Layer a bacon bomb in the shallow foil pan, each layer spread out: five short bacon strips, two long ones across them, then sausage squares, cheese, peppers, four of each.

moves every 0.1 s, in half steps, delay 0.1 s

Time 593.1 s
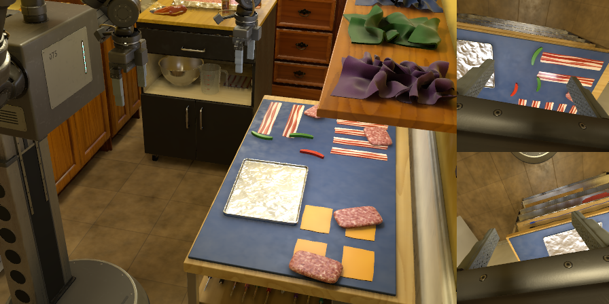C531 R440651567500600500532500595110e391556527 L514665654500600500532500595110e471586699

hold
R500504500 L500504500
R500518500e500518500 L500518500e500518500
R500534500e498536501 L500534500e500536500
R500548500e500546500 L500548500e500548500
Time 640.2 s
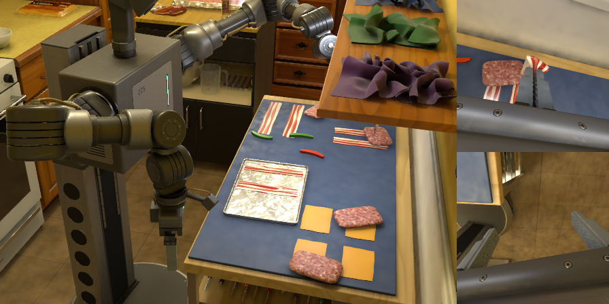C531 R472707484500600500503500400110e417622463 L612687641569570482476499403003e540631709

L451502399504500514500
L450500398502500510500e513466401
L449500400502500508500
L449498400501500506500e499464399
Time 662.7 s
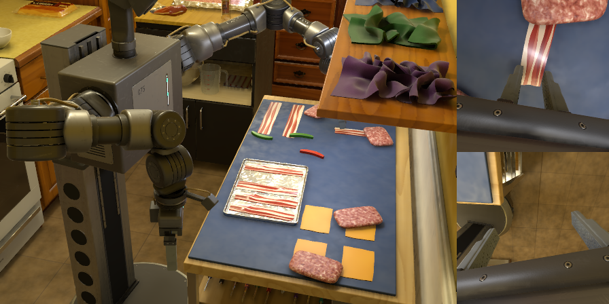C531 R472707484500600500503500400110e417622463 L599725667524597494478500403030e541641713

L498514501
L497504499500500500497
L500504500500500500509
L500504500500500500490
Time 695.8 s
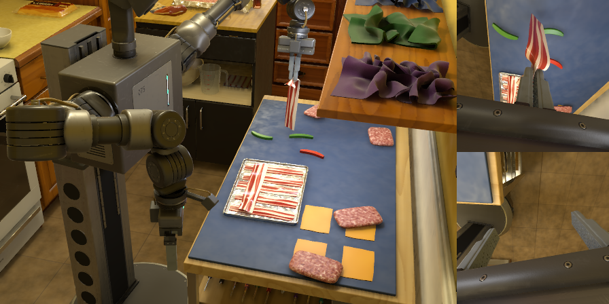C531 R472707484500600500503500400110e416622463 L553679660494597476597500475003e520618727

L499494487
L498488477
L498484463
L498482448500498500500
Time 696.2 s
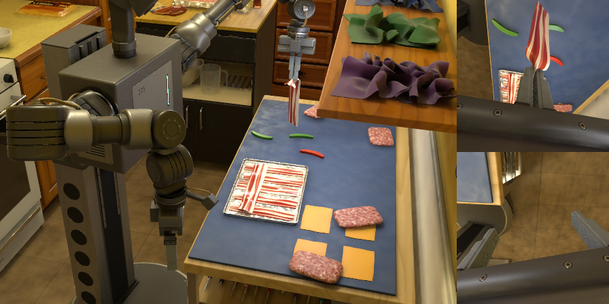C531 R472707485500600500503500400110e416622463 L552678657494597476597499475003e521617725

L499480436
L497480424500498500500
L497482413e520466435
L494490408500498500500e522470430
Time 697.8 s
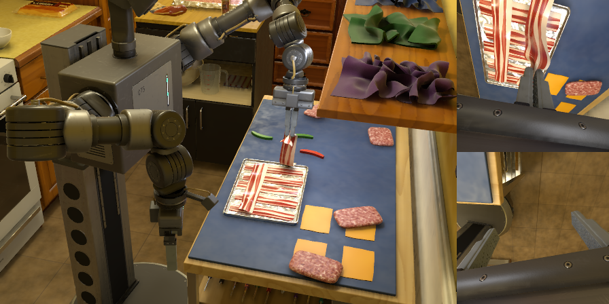C531 R472707484500600500503500400110e417622463 L544695590494597476597500478003e541613670

L484570432
L484568432e510538422
L483566431e503536421
L485560430
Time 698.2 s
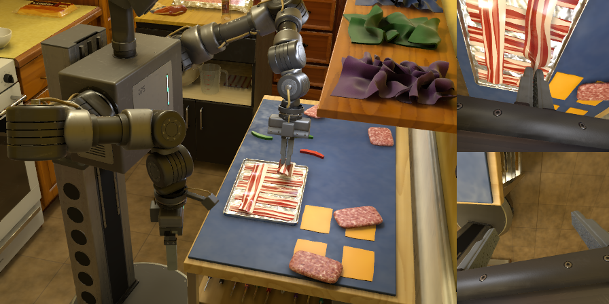C531 R472707484500600500503500400110e417622463 L541709576494597476597500477003e544621654

L483558431
L486550438
L488544446
L490534456
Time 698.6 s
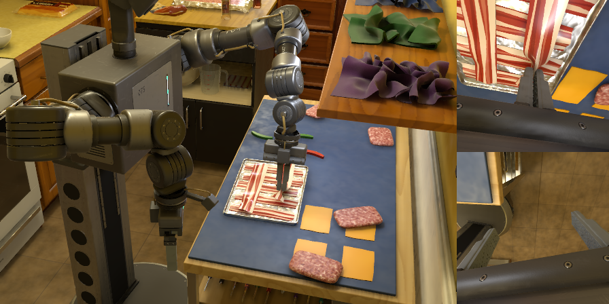C531 R472707484500600500503500400110e416622463 L538721562494597476597500477003e544630639

L490526465
L492518473
L495512480500500500524
L499506489
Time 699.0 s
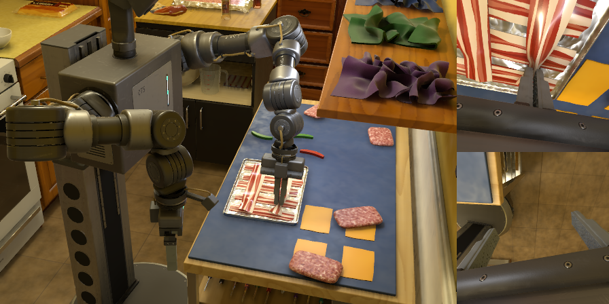C531 R472707484500600500503500400110e416622463 L536726555494597476597500477003e542635630

hold
hold
L498500501
hold
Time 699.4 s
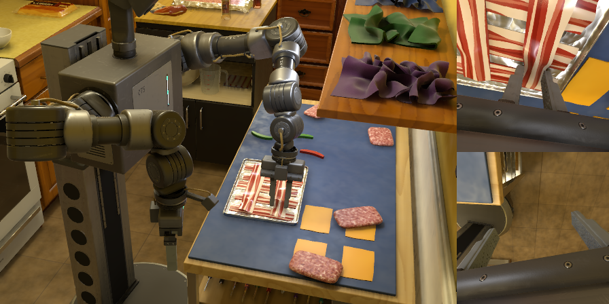C531 R472707484500600500503500400110e416622463 L536727554494597476597500478027e542636629

hold
hold
R527504505500502500477 L502474504
R557508509500506500500 L501450513e495460518
R586512513500512500500 L505448539501508497500e501452539
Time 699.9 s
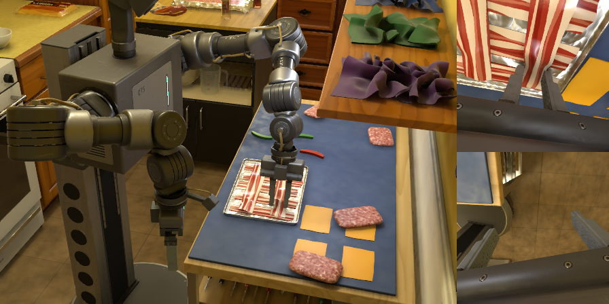C531 R473707485500600500503500400107e418621464 L536725554494597476597500477027e542635629

R601514517500516500500 L510460568502516495500e508456560
R609516520500518500500 L514474591504526494500e513464575
R610516519500518500500e603512531 L513484602505532491500e511468581
R610516519499518498500e599526531 L513490607505534491500e510472582
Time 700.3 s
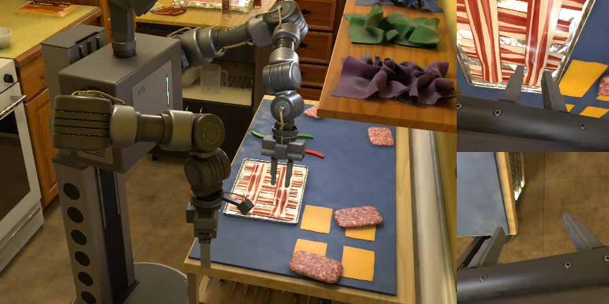C531 R493710488499600500492500400087e439619469 L538716566495597478594497467027e543626640

R610516517499520498500 L512490605506536493500e506472583
R610518517499520498500 L513490607507536492500
R610516517499520498500 L513490607507536492500
R610516519501518497500 L513490607506534493500
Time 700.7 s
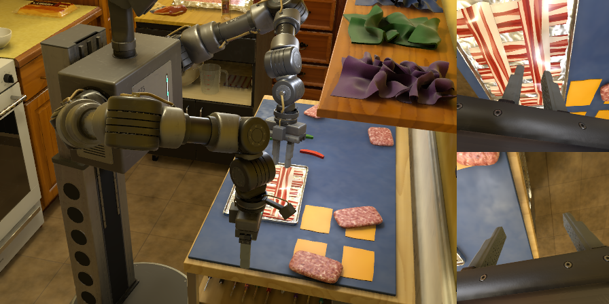C531 R516714491499600500478500402087e460624478 L540714588496598482583493444027e544620658

R610516517501518497500 L513490607506536493500
R610516517499520498500 L513490607506536495500e486482584
R605516517498518501500 L514490604508536494500e481482582
R587514512500512500500 L514490604506536495500e478488581
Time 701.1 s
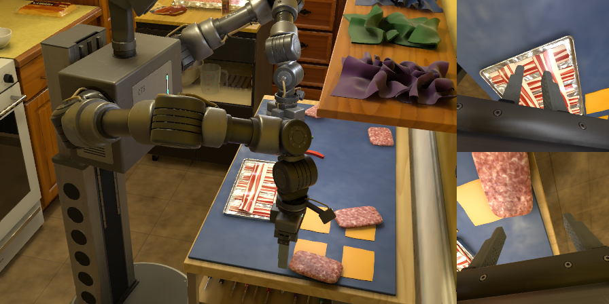C531 R539717495500600500465500406087e479631492 L543712611497599487565492424027e543617677

R564510510499506498500 L512490605506536495500e483506592
R535502504 L512488605506536495500e484518594
L512490605509536496500
L513488607509536496500
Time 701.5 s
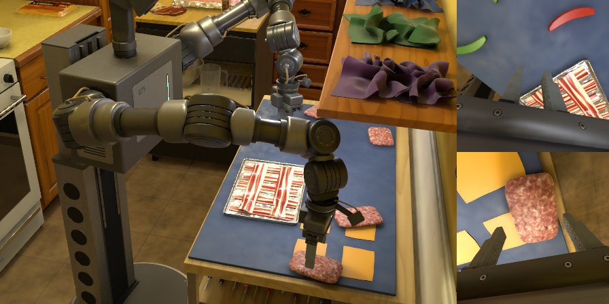C531 R553720498500600500460500408087e491638507 L545710633498600492543493410027e539617696

R499500498 L511488603507534497500
L513490602507534497500
L515492601507534497500e462512571
L511494585505524497500e465510558
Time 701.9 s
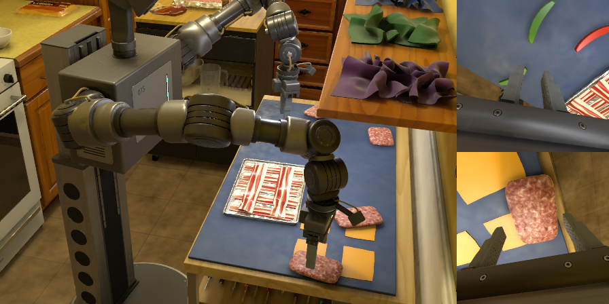C531 R553719497500600500460500408087e491638507 L548707655500600497519497402027e532620714

L507494561504512498500
L504496531
L502498510503502501500
hold
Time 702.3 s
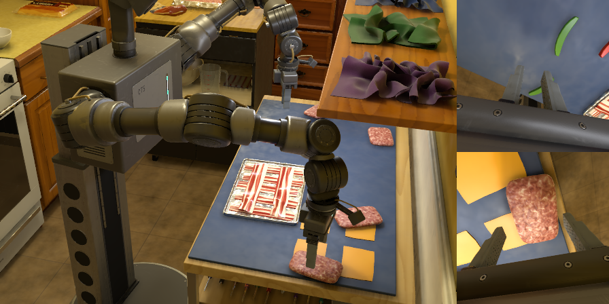C531 R553719497500600500460500408087e491638507 L549706669500600499507499400027e526623724

hold
R503518496500508500500
R506536493500512500500
R506548493500510500500
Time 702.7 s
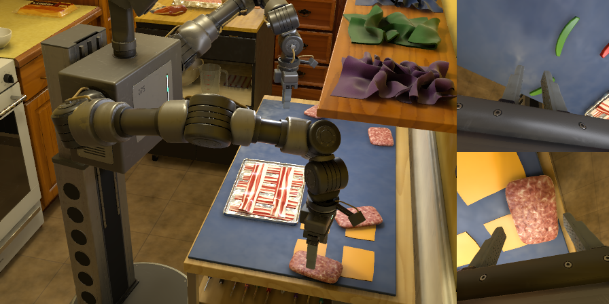C531 R553721497500600500458500409087e492639507 L549706669500600500506500400027e526623723

R505544496
R501528497
L498498501
hold
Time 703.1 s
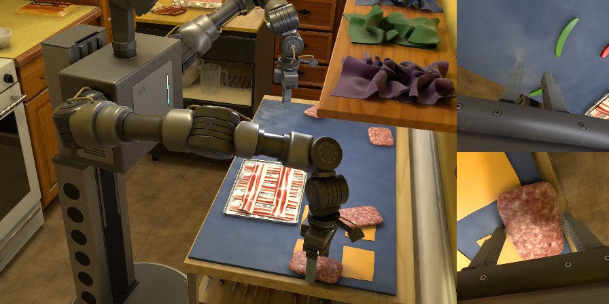C531 R554729496500600500454500411087e493645507 L550706668500600500506500400027e526623723

R500500500500500500496
hold
hold
R500498500500500500496
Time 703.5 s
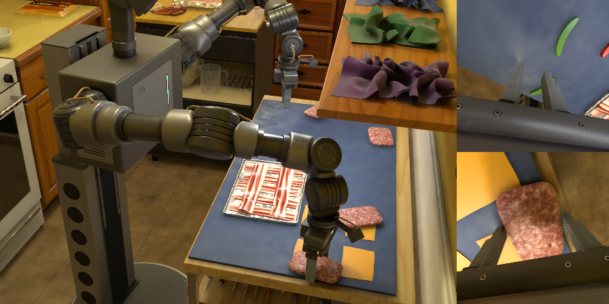C531 R554729496500600500454500411083e493645507 L549706669500600500506500400027e526622723

hold
R500500500500500500496
hold
R500500500500500500496
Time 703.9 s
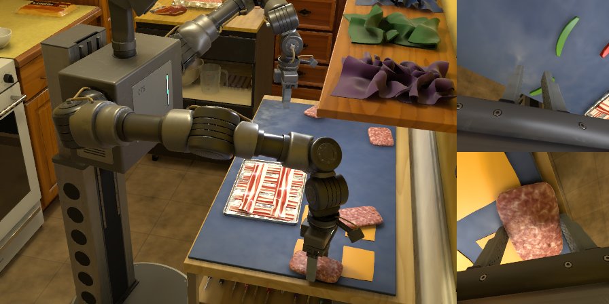C531 R554729496500600500454500411077e493645508 L549706669500600500506500400027e526622723

hold
R498500501500500500496
hold
R500500500500500500496
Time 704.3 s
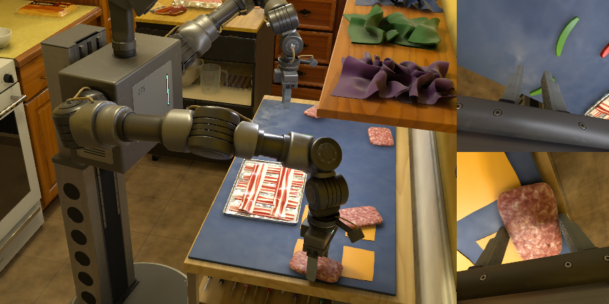C531 R554729496500600500454500411074e493645507 L549706669500600500506500400027e526622723

hold
R500494500 L500500500
R500488500499500498496
R500474500
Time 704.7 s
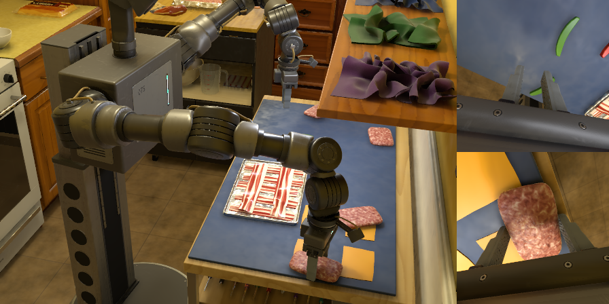C531 R554729496500600500454500411073e493645508 L549706669500600500506500400027e526622723

R497462499498500496500
R498452501500500496500
R498454501499500494500
R500470500
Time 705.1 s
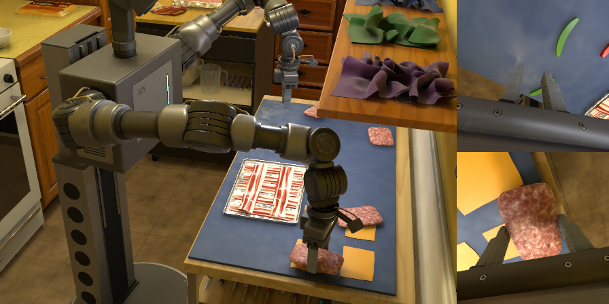C531 R554722496502600499454501411072e491640506 L549706669500600500506500400027e526622723

hold
hold
hold
R491500528500508500500
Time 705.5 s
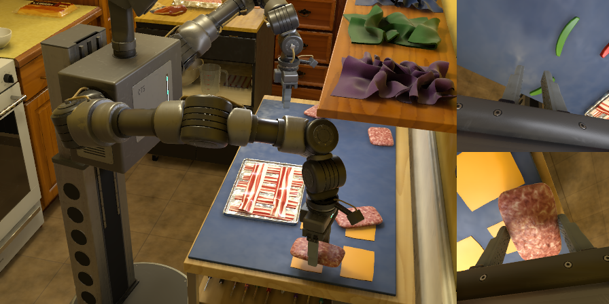C531 R554718496504600499454501411072e490637505 L549706669500600500506500400027e526623723

R483498559500522500500
R478496585503544501500
R474498600504562503500e497488504
R472500610504572503500e502484514
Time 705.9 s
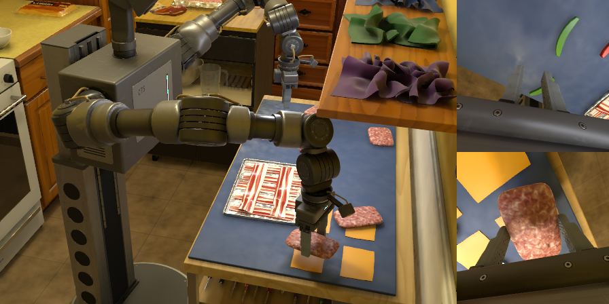C531 R552718506504600499440502420072e488636503 L549706669500600500506500400027e526622723

R472498610504572503500e506482522
R472498610504574503500e509484529
R472498610503574501500e513484536
R472498610503576501500e516484543
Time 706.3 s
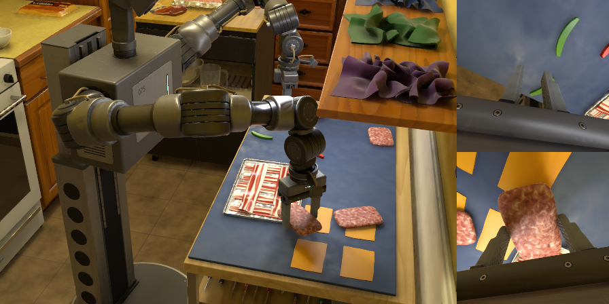C531 R546718529502600499408502460072e489633507 L549706669500600500506500400027e526623723

R473500608502574504500e519494546
R474512600502562504500e520502548
R478526585501548502500e519506544
R488538550503526501500
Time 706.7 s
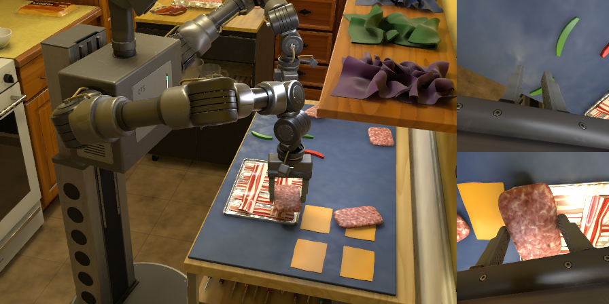C531 R540719552500600499401501510072e493631517 L549706669500600500506500400027e526623723

R494546520503510501510
R497534504500502500508
hold
R499502498500500500500
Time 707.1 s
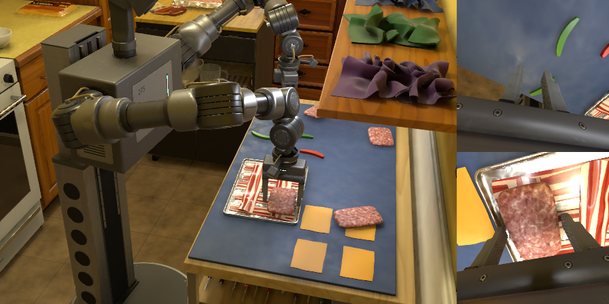C531 R538727559500600500402500522082e496635520 L549706669500600500506500400027e526623723

hold
hold
hold
R499476498 L520506519500492500540
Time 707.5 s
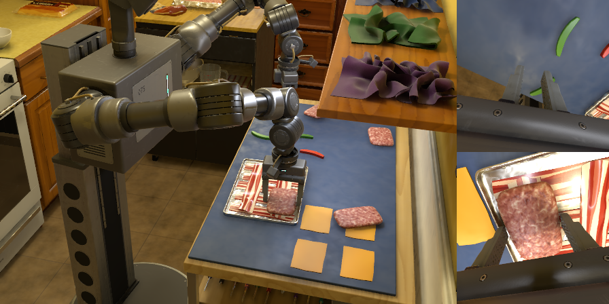C531 R538727559501600500402501522080e496635520 L549706669500600500506500400027e526623723

R496450495 L544514541500482500540
R483436483500508500500 L564524561500464500540
R467442467500518500500 L575528571499448498540
R449460442500528500500e456458439 L580530575501440497539e501526515
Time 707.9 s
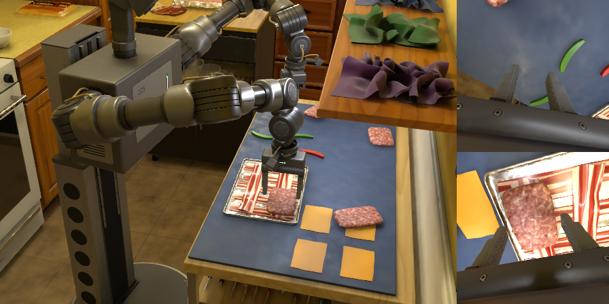C531 R537719557501600500403501524080e493630518 L557709676500600500520500402048e526627727

R437480426501534502500e446460428 L581528574502440499500
R429490420501538502500e442476419 L582528576502438499500
R429492420501538502500e440490415 L580528575502442499500
R430492422500538500500e437496417 L567524563501458497500
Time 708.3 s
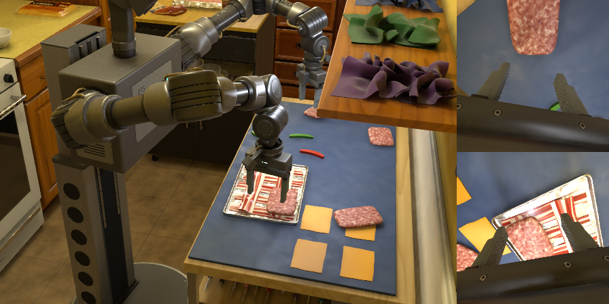C531 R525713544501600500411501546080e483623503 L574715692500600500559500420069e527632728

R430490422500536500500e432496421 L551518547501476497500
R429492423501536502500e428500428 L527508525501490497500
R428490421501538502500e425496434
R429492423500538500500e418484443
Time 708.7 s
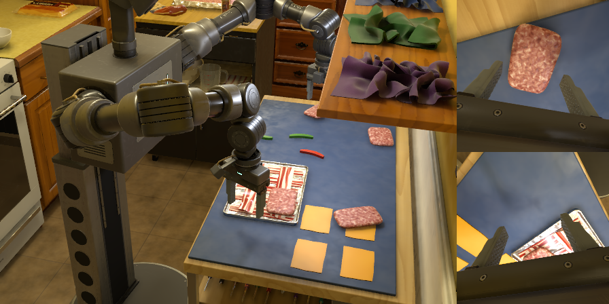C531 R510711527501600500427500568080e468622486 L585719703500600500575500434087e530635726

R430490422498538501500e414482448 L500500500500500500500
R431492424499536503500e412496449
R430490422501538502500e407506449
R430492422500538500500
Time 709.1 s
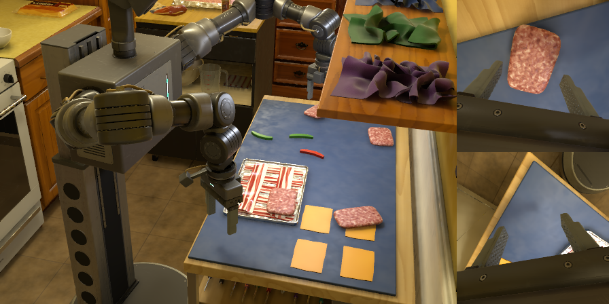C531 R496709511500600500448500585080e450620474 L585719703500600500575500434087e530635726

R428492421500538500500
R429492423500536500500e401508469
R433490428499534503500e405502476
R445492440499524503500e423506483 L500500500
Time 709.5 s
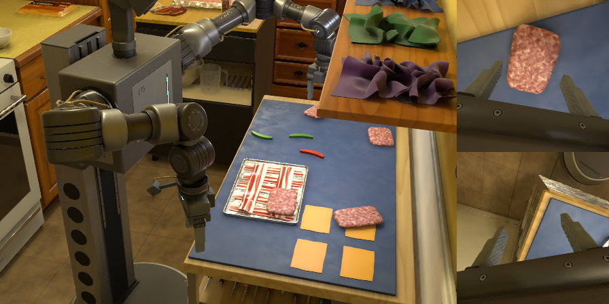C531 R481708494501600500473500596080e429623464 L585719702500600500575500434087e530635726

R459494455498514501500
R479498474
R493500490
hold
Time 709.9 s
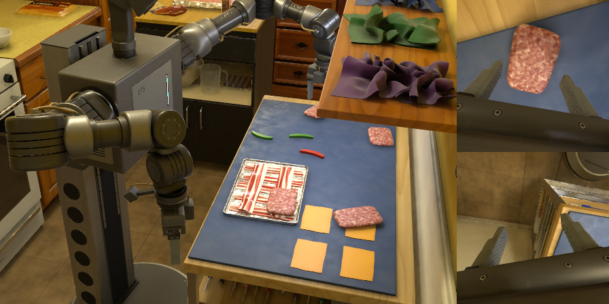C531 R472707485501600500485500599080e417625462 L585719702500600500575500434087e530635726

hold
L499520503
L499540503e506534508
L499552503
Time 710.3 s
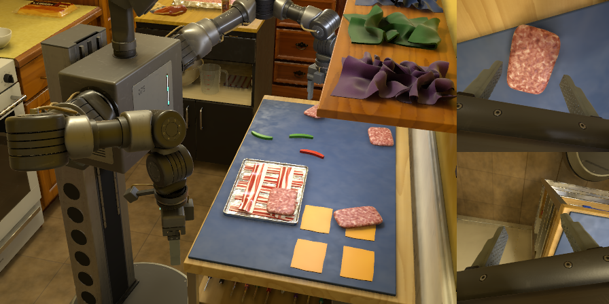C531 R472707485500600500485500599080e417625462 L585721702500600500575500434087e530635726

L500548504
L499528503
hold
L499500498
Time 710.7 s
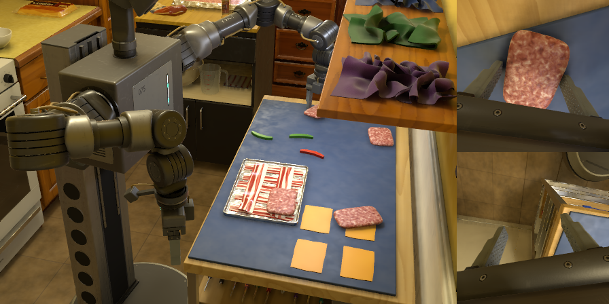C531 R472707485500600499485501599080e417625462 L585730703500600500575500434087e531641727

L500500500500500500496
hold
L500500500500500500496
hold
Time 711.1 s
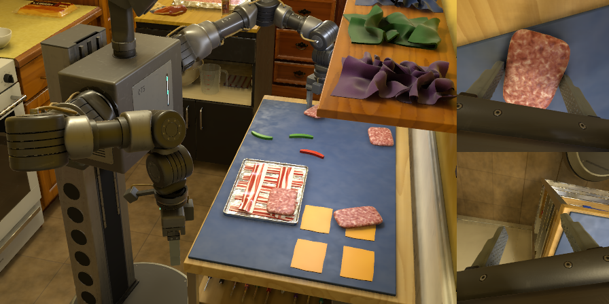C531 R472707485500600500485500599080e417625462 L585730703500600500575500434083e531641727

L500500500500500500496
L500500500
L500500500500500500496
hold
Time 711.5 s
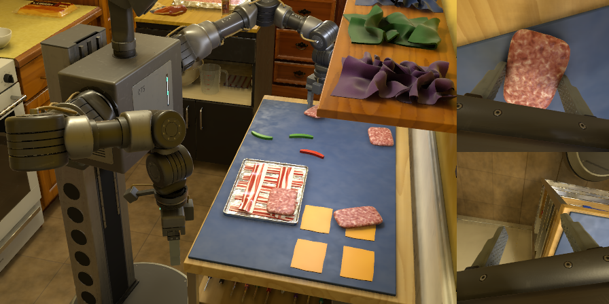C531 R472707484500600500485500599080e417625462 L585730703500600500575500434076e532641727

L500498500500500500496
L500494500
L500488500499500498496
L500478500498500496500
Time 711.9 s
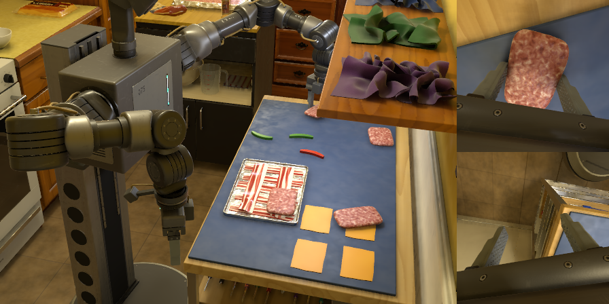C531 R472707485500600500485500599080e417625462 L585729703500600500575500434073e532641727

L500470500495500494506
L499466498490500487500
L498468501488500484500
L498468501488500484506
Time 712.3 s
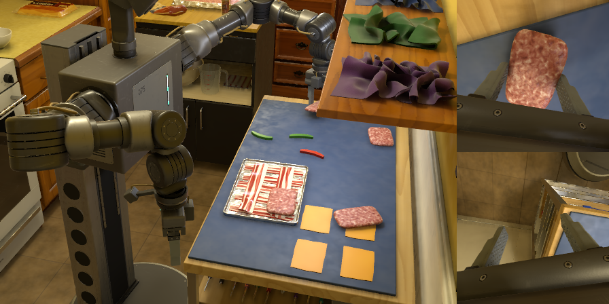C531 R472707484500600500485500599080e417625462 L585723703507600495575492434071e528641731

L500468500492500488500
L500480500497500493500
L502492499499500498500
hold
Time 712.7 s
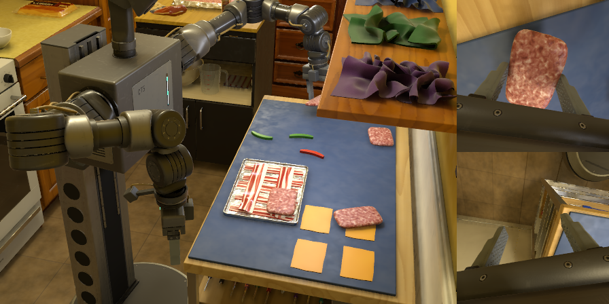C531 R472707485500600500485500599080e417625462 L585718703515598491574483435071e521642738

hold
L484500476500498500500
L467498449501496502500
L454498422502492504500
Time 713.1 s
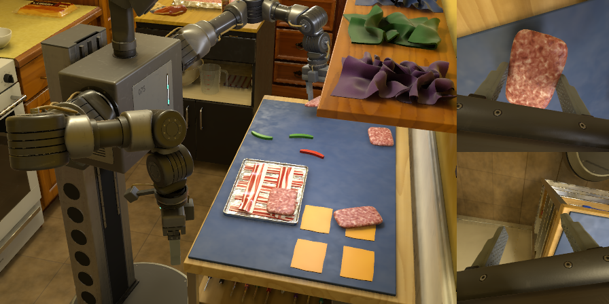C531 R472707485500600499485501599080e417625462 L583719700514599491574483435071e522642738

L448498407500490504500
L445498402500488504500
L442498401499486507500e530472460
L442500399499486507500e535466448
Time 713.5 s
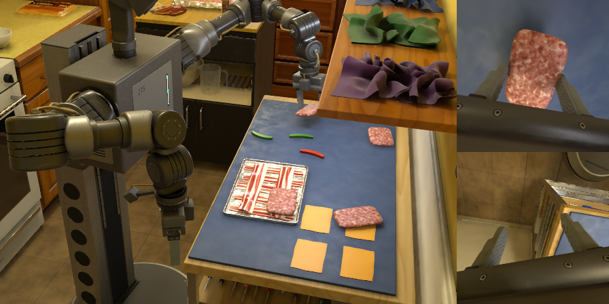C531 R472707485500600500485501599080e417625462 L572718681512599493580486441071e525640734

L442498401501486506500
L442498401501486506500
L442498399501486506500
L442500399501486506500e541468412
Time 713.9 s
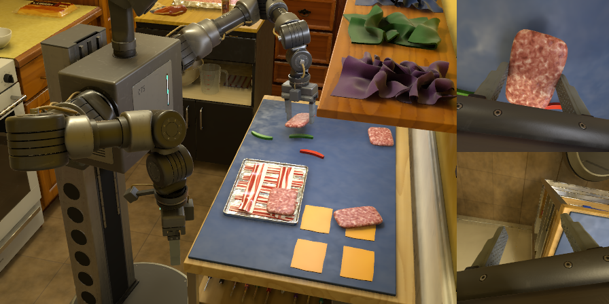C531 R472707485500600499485501599080e417625462 L560718660509599494586489450071e533634721

L442500401501486506500e537466405
L442498401501486506500e534470398
L442498401500486504500e529476393
L442498401502486504500e524480387
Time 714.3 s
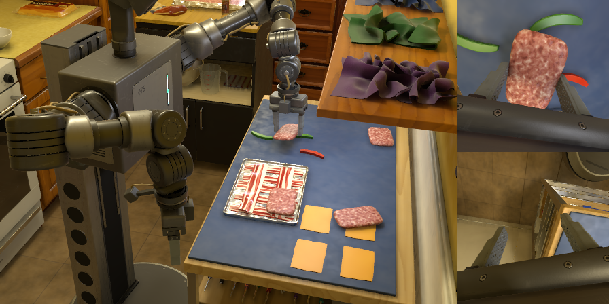C531 R472707485500600499485501599080e417625462 L549718639506600496591493459071e541627702

L442498401503488505500e518482383
L442498401503486505500e511484382
L442498401500486504500e503488384
L443500403500486504500e497492386
